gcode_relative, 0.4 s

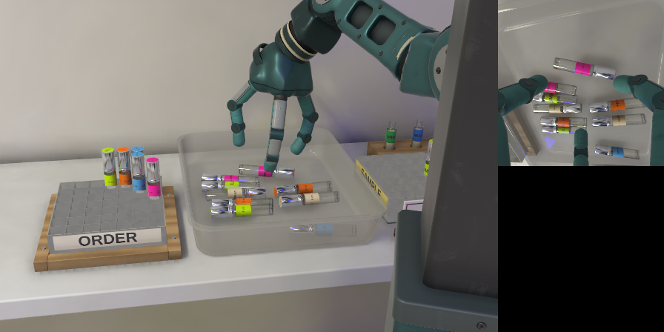R 351 300 66, -5 12 -99, -28 -96 -10, 86, tips 0 -52 153, 44 25 153, -46 26 153. Base. Camera -459 135 427, 88 21 -43, 24 -97 1

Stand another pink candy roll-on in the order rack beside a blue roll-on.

G91 G1 X11.5 Y-9.4 Z-1.5 A10.3 B-3.0 C10.0 S54.1
M100 (thumb) 0.0 12.1 0.0
M100 (index) -13.4 -7.2 0.0
M100 (middle) 13.4 -7.3 0.1
